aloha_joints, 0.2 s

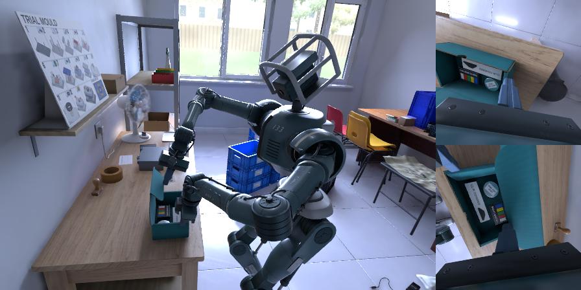R joints 106 16 -112 92 -95 67 -11, 525 -30 168, 34 0 -94, 94 -2 34, 0. L joints 81 44 -96 107 77 -62 63, 465 119 81, 18 -26 -95, 6 96 -26, 0. Torso joints 359. Base. Camera 512 865 703, -19 -90 -38, -98 19 6
[1.409, 0.771, -1.680, 1.866, 1.346, -1.075, 1.096, 0.00, 1.844, 0.275, -1.956, 1.610, -1.666, 1.172, -0.183, 0.00, 0.359, 0.000, 0.000, 0.000]

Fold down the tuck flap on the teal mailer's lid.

[1.403, 0.766, -1.687, 1.859, 1.339, -1.073, 1.098, 0.00, 1.853, 0.279, -1.950, 1.622, -1.659, 1.179, -0.181, 0.00, 0.359, 0.000, 0.000, 0.000]
